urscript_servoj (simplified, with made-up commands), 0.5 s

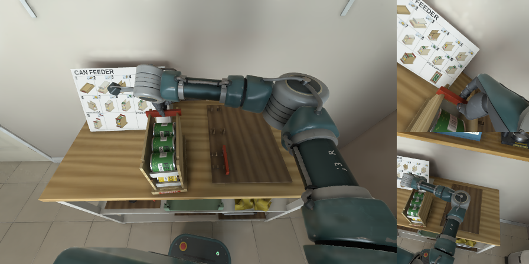R joints 91 0 -90 91 53 -83 82, 517 215 1047, 2 2 -100, 98 20 2, 5, tips 13 35 124, 17 55 126, 7 55 124, -10 43 56, -22 42 51. Torso joints 735. Base. Head 9 52. Camera 126 11 1450, 61 10 -79, 16 -99 0
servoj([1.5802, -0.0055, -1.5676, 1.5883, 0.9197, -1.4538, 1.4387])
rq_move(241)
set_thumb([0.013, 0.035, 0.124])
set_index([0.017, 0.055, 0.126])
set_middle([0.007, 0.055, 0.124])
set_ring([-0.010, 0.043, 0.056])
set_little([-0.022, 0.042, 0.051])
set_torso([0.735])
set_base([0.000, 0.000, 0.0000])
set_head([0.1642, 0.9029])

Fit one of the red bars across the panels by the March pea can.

servoj([1.5851, -0.0049, -1.5603, 1.5943, 0.9233, -1.4624, 1.4413])
rq_move(217)
set_thumb([0.014, 0.030, 0.124])
set_index([0.017, 0.062, 0.126])
set_middle([0.008, 0.061, 0.124])
set_little([-0.022, 0.042, 0.052])
